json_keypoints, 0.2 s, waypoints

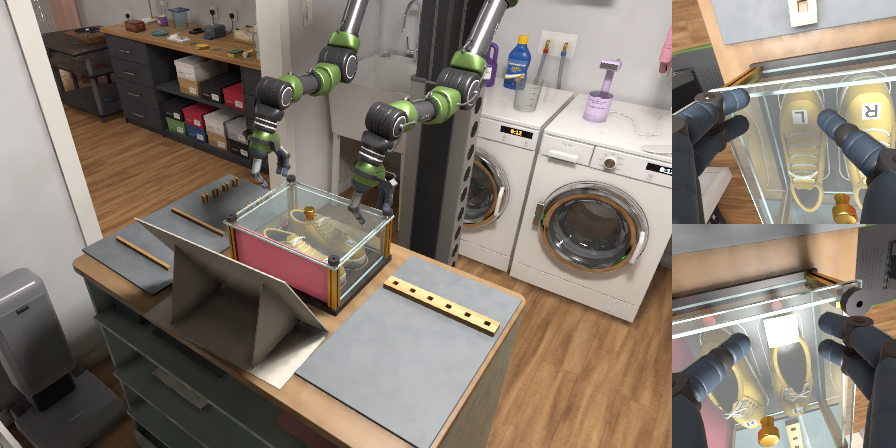R 683 -161 1065, -17 2 -98, -98 8 17, 53, tips 0 -35 145, 12 34 147, -12 34 146. L 684 162 1064, -16 5 -99, 95 -27 -17, 52, tips 0 35 146, 12 -34 147, -12 -35 146. Base. Camera 1634 700 1748, -69 -47 -55, -56 83 0
{"right": {"points": [703.7, -163.2, 1182.7, 718.6, -164.1, 1058.2, 647.4, -158.1, 1070.8], "thumb": [0.0, -35.3, 145.4], "index": [11.5, 34.3, 146.8], "middle": [-11.5, 34.3, 146.4]}, "left": {"points": [703.6, 156.7, 1182.7, 718.2, 152.4, 1058.2, 649.6, 172.2, 1070.6], "thumb": [0.0, 35.1, 145.5], "index": [11.5, -34.1, 146.8], "middle": [-11.5, -34.8, 146.5]}, "base": [0.0, 0.0, 0.000]}

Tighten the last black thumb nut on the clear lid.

{"right": {"points": [705.6, -163.1, 1181.7, 720.3, -164.0, 1057.2, 648.8, -157.9, 1070.0], "thumb": [0.0, -35.6, 145.5], "index": [11.5, 34.5, 146.7], "middle": [-11.5, 34.5, 146.4]}, "left": {"points": [705.6, 156.4, 1181.9, 720.1, 152.2, 1057.5, 651.3, 172.0, 1070.0], "thumb": [0.0, 36.2, 145.5], "index": [11.5, -34.4, 146.8], "middle": [-11.5, -34.2, 146.2]}, "base": [-47.1, 0.8, 0.002]}
